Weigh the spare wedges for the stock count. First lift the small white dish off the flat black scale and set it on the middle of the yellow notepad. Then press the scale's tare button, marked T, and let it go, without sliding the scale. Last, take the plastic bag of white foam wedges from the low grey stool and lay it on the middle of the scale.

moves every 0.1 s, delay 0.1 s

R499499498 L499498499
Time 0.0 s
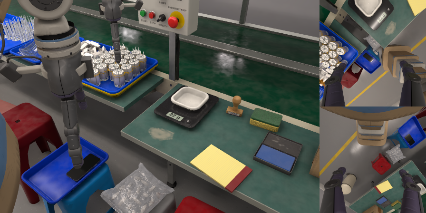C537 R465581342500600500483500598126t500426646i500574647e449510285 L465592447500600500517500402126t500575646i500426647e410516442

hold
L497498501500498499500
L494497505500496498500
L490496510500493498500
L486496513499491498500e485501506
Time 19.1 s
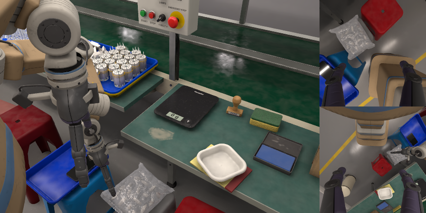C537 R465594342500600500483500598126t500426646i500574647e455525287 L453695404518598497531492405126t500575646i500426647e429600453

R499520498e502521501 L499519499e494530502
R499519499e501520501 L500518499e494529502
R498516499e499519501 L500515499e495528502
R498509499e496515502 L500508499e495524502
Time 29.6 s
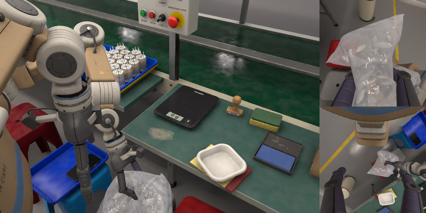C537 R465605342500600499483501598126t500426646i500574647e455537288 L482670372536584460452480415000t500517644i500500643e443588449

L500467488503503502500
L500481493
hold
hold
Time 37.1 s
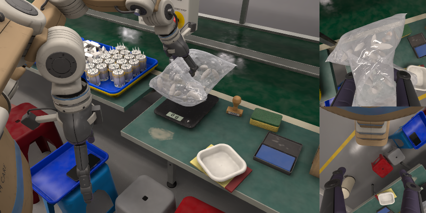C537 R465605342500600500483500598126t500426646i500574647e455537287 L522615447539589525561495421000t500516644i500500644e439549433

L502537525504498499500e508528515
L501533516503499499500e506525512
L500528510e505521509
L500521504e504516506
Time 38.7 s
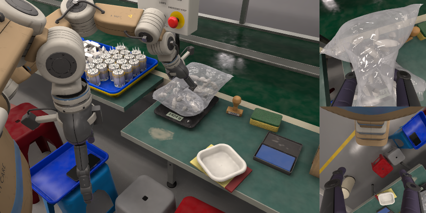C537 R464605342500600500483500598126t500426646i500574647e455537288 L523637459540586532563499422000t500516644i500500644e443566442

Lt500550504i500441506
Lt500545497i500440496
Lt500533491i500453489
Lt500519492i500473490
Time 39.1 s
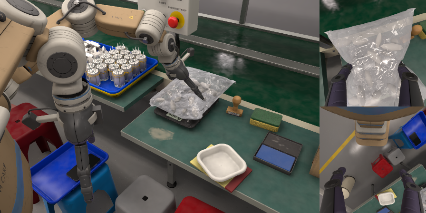C537 R465605342500600499483501598126t500426646i500574647e455537288 L523639459539586531563500422116t500569648i500436650e443566442

L499497498t500505498i500494497
Lt500497501i500504501
hold
L497488497500501499500t500496502i500504502
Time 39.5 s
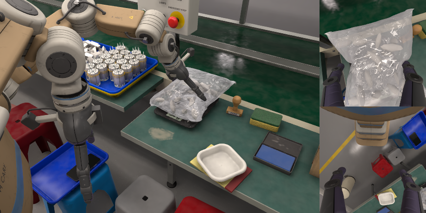C537 R465605342500600500483500598126t500426646i500574647e455537287 L523639459539586531563500422126t500578645i500423645e443566442

L494474495500502498500
L489462490500504497500
L484457483500507497500
L478459477500509496500
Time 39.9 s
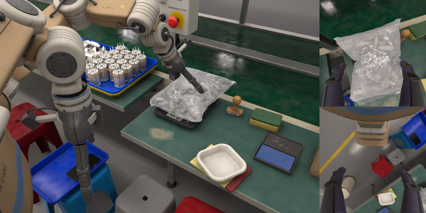C537 R465605342500600500483500598126t500426646i500574647e455537287 L520627456544585529559498419126t500575646i500426647e438561444

L474464473500510496500
L471470469499510496500
L470475467499511496500
L472481470499510497500e475493508
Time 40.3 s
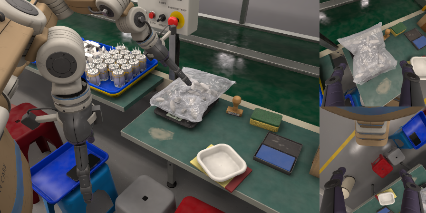C537 R465605342500600500483500598126t500426646i500574647e456537287 L509613444553582522546494411126t500575646i500426647e425555450

L477488476498507498500e481494504
L486494485498504499500
L495497493
L499498497
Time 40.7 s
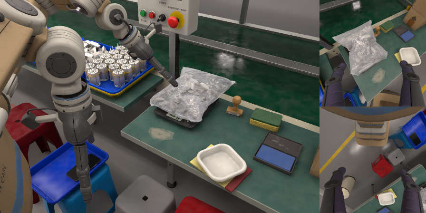C537 R464605342500600500483500598126t500426646i500574647e455537287 L501609436558580516537491408126t500575646i500426647e416553452

hold
hold
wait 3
L498499499
hold
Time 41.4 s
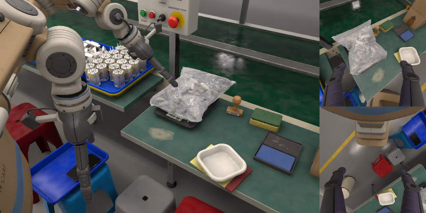C537 R465605342500600500483500598126t500426646i500574647e455537287 L502609435558580515537491408126t500575646i500426647e416553452

hold
hold
L499498498
hold
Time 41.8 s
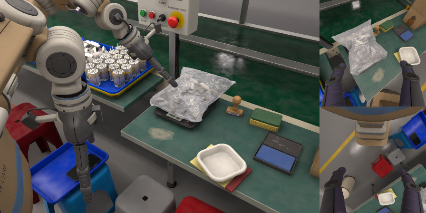C537 R465605342500600500483500598126t500426646i500574647e455537287 L501609435558580515537491408126t500575646i500426647e416553452

hold
hold
hold
hold
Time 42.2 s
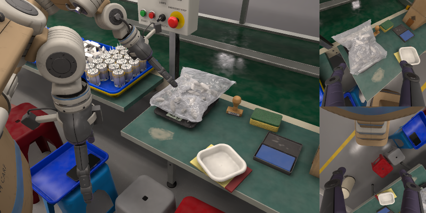C537 R465605342500600500483500598126t500426646i500574647e455537287 L501609435558580515537491408126t500575646i500426647e416553452

done
